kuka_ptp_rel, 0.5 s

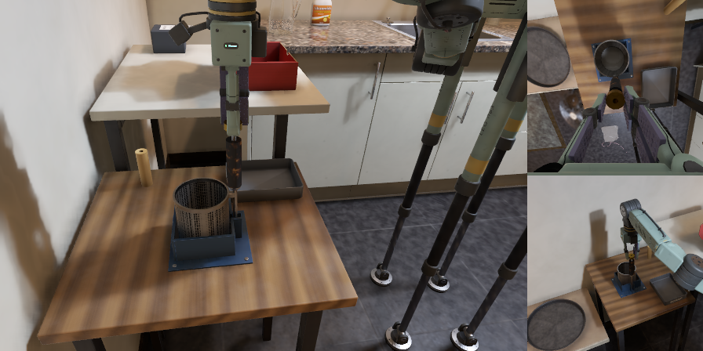R joints -71 116 99 55 -117 -98 -168, 694 428 253, 0 0 -100, 8 -100 0, 28. Torso joints 618. Base. Camera 627 925 479, 3 -83 -55, -100 -6 3

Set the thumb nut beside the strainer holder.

PTP_REL {A1 -4.73, A2 -0.50, A3 -4.58, A4 2.76, A5 2.29, A6 -1.84, A7 35.21}
GRIP(22.4)
SET_torso({t1 -0.8})
